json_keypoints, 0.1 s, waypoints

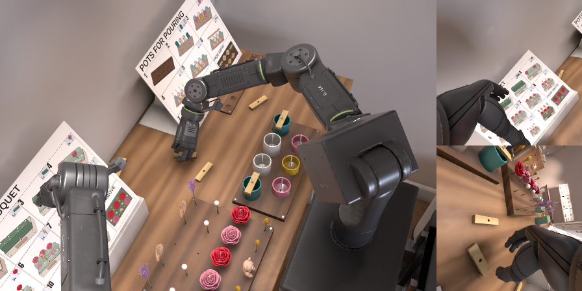R 557 -285 865, 46 11 -88, -45 88 -13, 37, tips 13 15 105, 20 65 105, 5 64 105, -8 34 56, -18 33 50. L 542 118 1212, 0 0 -100, -99 17 0, 81, tips 13 10 103, 18 -89 104, 3 -90 105, -11 -90 102, -24 -88 86. Base. Camera 85 394 1993, 27 -53 -81, -91 -41 -4
{"right": {"points": [502.0, -297.7, 970.6, 569.9, -310.1, 868.4, 544.3, -260.0, 861.0], "thumb": [13.0, 14.8, 104.5], "index": [20.3, 64.6, 105.4], "middle": [5.4, 63.7, 105.3], "ring": [-8.3, 33.6, 55.8], "little": [-18.2, 32.9, 49.7]}, "left": {"points": [541.8, 117.4, 1332.3, 492.1, 126.4, 1212.3, 591.2, 109.2, 1212.2], "thumb": [12.7, 10.3, 103.3], "index": [17.7, -89.1, 104.2], "middle": [3.3, -89.6, 105.2], "ring": [-10.5, -90.1, 102.1], "little": [-23.7, -87.9, 85.7]}, "base": [0.0, 0.0, 0.000]}

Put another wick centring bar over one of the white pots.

{"right": {"points": [529.9, -269.3, 968.6, 586.8, -296.3, 862.9, 576.3, -243.3, 857.7], "thumb": [13.0, 16.3, 104.0], "index": [20.3, 62.3, 105.5], "middle": [5.4, 60.9, 105.3], "ring": [-8.3, 33.6, 54.8], "little": [-17.8, 32.2, 49.1]}, "left": {"points": [542.0, 117.3, 1332.1, 492.3, 126.3, 1212.2, 591.4, 109.1, 1212.1]}, "base": [-0.3, -0.5, 0.000]}
